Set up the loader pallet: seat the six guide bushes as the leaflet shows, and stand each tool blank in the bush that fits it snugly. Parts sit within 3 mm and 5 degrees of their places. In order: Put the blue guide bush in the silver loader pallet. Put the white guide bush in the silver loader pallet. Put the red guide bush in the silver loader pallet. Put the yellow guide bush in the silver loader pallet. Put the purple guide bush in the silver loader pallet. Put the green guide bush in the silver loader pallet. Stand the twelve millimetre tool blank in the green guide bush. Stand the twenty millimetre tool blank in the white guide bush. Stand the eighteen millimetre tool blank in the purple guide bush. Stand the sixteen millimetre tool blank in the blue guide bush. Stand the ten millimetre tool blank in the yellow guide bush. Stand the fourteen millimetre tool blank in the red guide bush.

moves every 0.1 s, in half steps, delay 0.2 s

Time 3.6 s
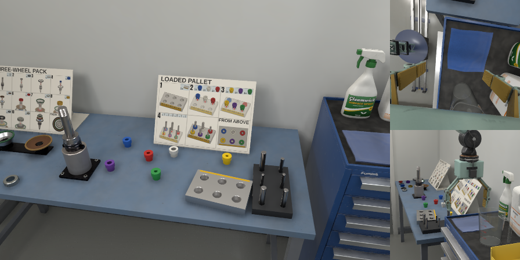C534 R661635440500600500517500599176e647455372

hold
B503500500
B511500500
B522500500
B533500500
B543500500
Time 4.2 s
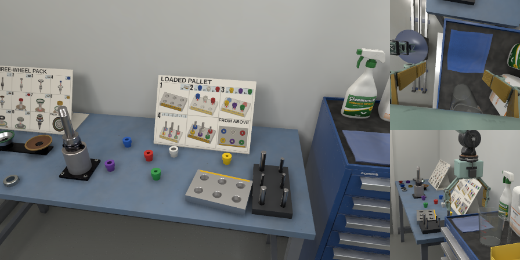C534 R657635441500600500517500598176e643455372

B551500500
B557500500
B562500500
B565499500
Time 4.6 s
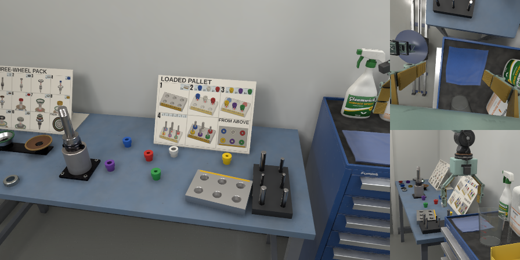C534 R637635444500600500517500599176e623455376

B566499500
B564500500
B560500499
B555500499
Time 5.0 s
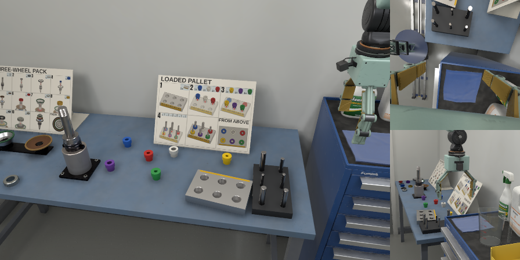C534 R607635450500600500517500599176e596455381

B549500500
B540500500
B531500500
B520500500
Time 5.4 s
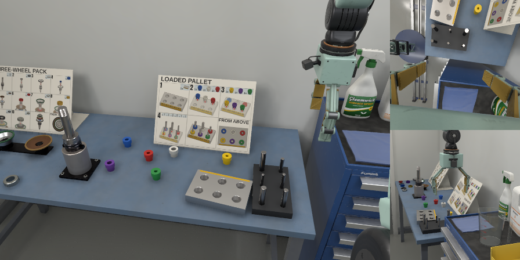C534 R589635453500600500517500598176e576455384

hold
hold
hold
R476498510500500500460 B501500500
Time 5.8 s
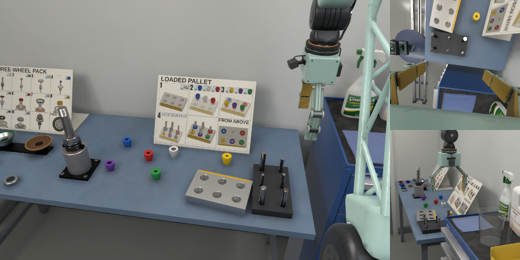C534 R585635454500600500517500598176e571455385

R450498519500500500460
R421506530500500498460
R408516536500500500460
R399522541500500500460
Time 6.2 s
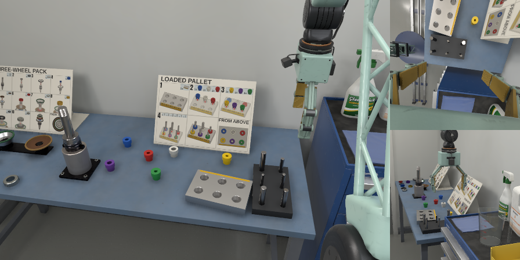C534 R573636458501600500518500598152e565456387

R397522542500500502460
R397524540502500502460
R399526541502500502460
R397526538502500502460
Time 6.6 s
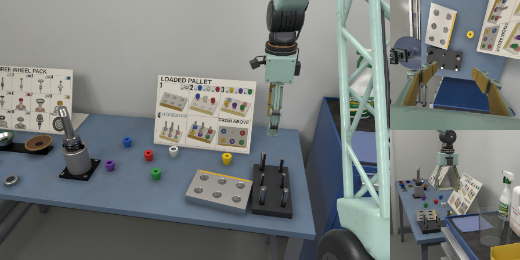C534 R551641467502600499518501598094e552461395

R399528541503498505465
R399528541
R401528541
R399528541
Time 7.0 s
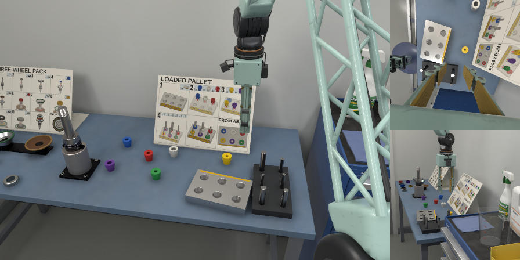C534 R533646474502600499517501599052e539468402

R399530541
R399532541
R399532541
R399530539
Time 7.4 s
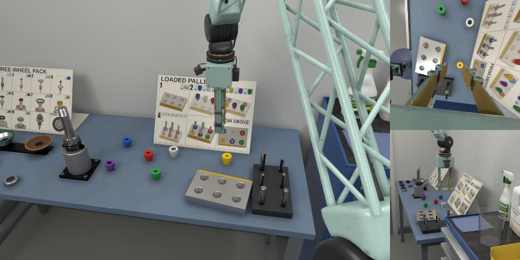C534 R511652482502600499517501599052e526477409

R399530541
R399532541
R399534541
R399532541
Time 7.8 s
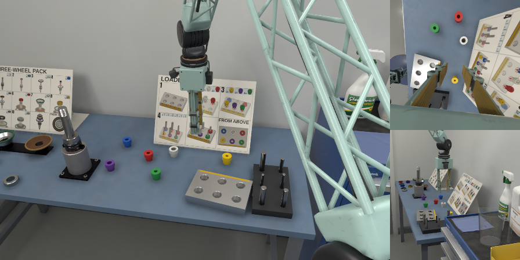C534 R490658490502600499517501599052e513487415

R399532541
R401534541504500503500
R401534541
R401536541
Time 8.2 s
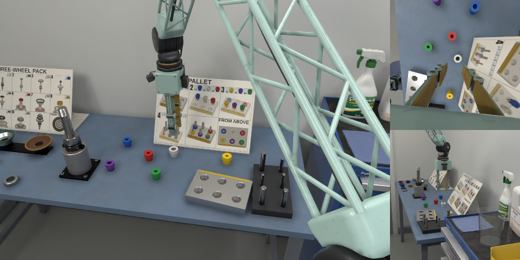C534 R469665498502600499517501598052e500500420

R401536541
R401536541
R403536541
R401538541
